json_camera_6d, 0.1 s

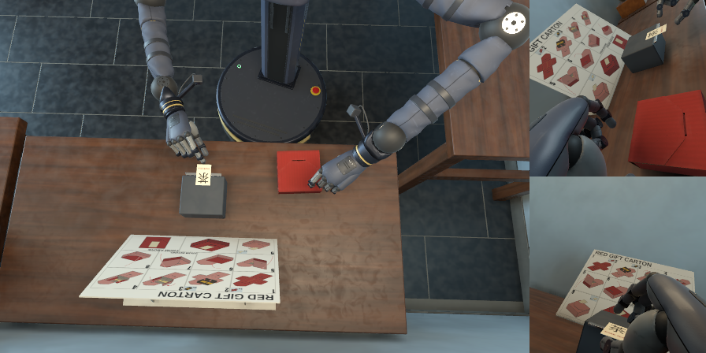R -170 -58 1017, 52 77 38, -1 45 -89, 20, tips 15 22 125, 16 71 126, 6 43 74, -10 40 66, -21 39 60. L 161 4 1005, -16 29 94, 83 -47 28, 43, tips 15 -7 119, 15 -86 119, 7 -44 74, -10 -40 66, -22 -39 60. Camera 1075, 0 -24 -97
{"right": {"position": [-0.170, -0.058, 1.017], "rotation": [0.854, -0.459, -0.245, -0.014, 0.451, -0.893], "gripper": 0.020, "thumb": [0.015, 0.022, 0.125], "index": [0.016, 0.071, 0.126], "middle": [0.006, 0.043, 0.074], "ring": [-0.010, 0.040, 0.066], "little": [-0.021, 0.039, 0.060]}, "left": {"position": [0.161, 0.004, 1.005], "rotation": [-0.530, -0.831, 0.171, 0.834, -0.473, 0.285], "gripper": 0.043, "thumb": [0.015, -0.007, 0.119], "index": [0.015, -0.086, 0.119], "middle": [0.007, -0.044, 0.074], "ring": [-0.010, -0.040, 0.066], "little": [-0.022, -0.039, 0.060]}}

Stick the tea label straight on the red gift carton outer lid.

{"right": {"position": [-0.174, -0.046, 1.024], "rotation": [0.860, -0.452, -0.236, -0.013, 0.443, -0.896], "gripper": 0.020, "thumb": [0.015, 0.022, 0.125], "index": [0.016, 0.071, 0.126], "middle": [0.006, 0.044, 0.074], "ring": [-0.010, 0.040, 0.066], "little": [-0.021, 0.039, 0.060]}, "left": {"position": [0.171, 0.004, 1.003], "rotation": [-0.446, -0.869, 0.214, 0.875, -0.373, 0.309], "gripper": 0.043, "thumb": [0.015, -0.007, 0.119], "index": [0.015, -0.086, 0.119], "middle": [0.007, -0.044, 0.074], "ring": [-0.010, -0.040, 0.066], "little": [-0.021, -0.039, 0.059]}}
